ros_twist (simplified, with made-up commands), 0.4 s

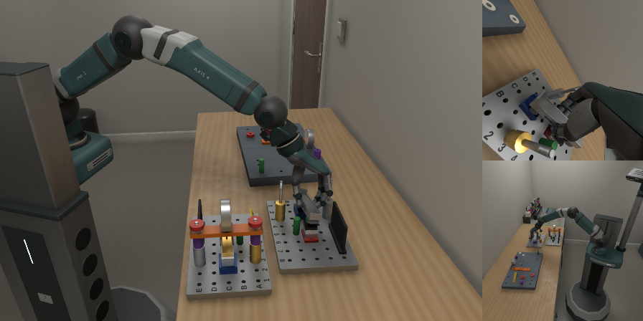R 35 -701 83, -30 1 -95, 37 -92 -13, 21, tips 15 30 124, 21 65 125, 4 65 125. Base. Camera -735 -782 596, 84 27 -46, 29 -96 -2

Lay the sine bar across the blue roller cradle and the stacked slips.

twist: {linear: {x: 0.000, y: -0.004, z: -0.007}, angular: {x: 0.00, y: 0.00, z: 0.00}}
gripper: {position: 0.006}
thumb: {thumb_x: 0.000, thumb_y: 0.000, thumb_z: 0.000}
index: {index_x: 0.000, index_y: 0.000, index_z: 0.000}
middle: {middle_x: 0.000, middle_y: 0.000, middle_z: 0.000}
cmd_vel: {linear: {x: 0.000, y: 0.000}, angular: {z: 0.000}}
